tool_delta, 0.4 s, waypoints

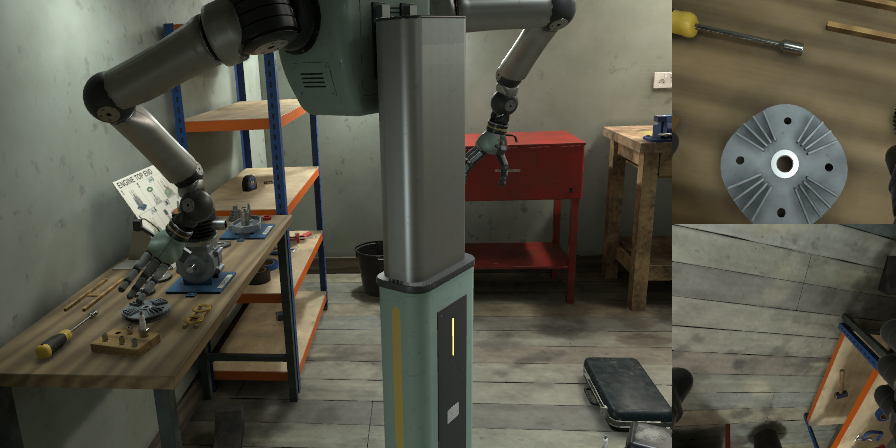R 419 394 1838, -23 96 13, -96 -21 -18, 117, tips 0 -68 145, 23 67 147, 0 67 147, -23 67 147. L -490 508 1392, -64 76 -1, -1 1 100, 126, tips 0 75 145, 23 -103 129, 0 -74 146, -23 -102 129. Base. Camera 596, -1 27 96, 100 5 0

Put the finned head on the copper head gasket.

R500500500500500500501t500499500i500499500m500500500r500499500 L451502551500500501500t500499500i500500500m500500500r500501500 B500500500
